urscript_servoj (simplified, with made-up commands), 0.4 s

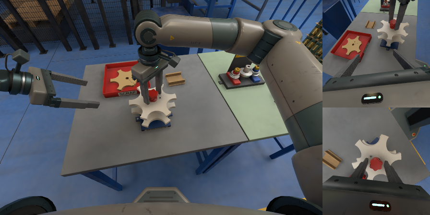R joints 90 13 -84 107 -89 96 -135, 505 37 1020, 0 0 -100, -76 64 0, 62. L joints 63 86 -63 136 -86 44 -7, 485 275 1057, 42 -60 -68, -82 -57 0, 128. Torso joints 726. Base. Head 0 53. Camera 129 3 1442, 60 0 -80, 0 -100 0
right: servoj([1.5681, 0.2224, -1.4593, 1.8727, -1.5459, 1.6745, -2.3608])
right: rq_move(132)
left: servoj([1.1001, 1.4966, -1.0979, 2.3757, -1.4995, 0.7737, -0.1293])
left: rq_move(1)
set_torso([0.726])
set_base([0.000, 0.000, 0.0000])
set_head([-0.0001, 0.9243])

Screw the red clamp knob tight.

right: servoj([1.5692, 0.2213, -1.4593, 1.8687, -1.5436, 1.6763, -2.3639])
right: rq_move(191)
set_base([0.000, 0.000, 0.0001])
set_head([0.0006, 0.9227])
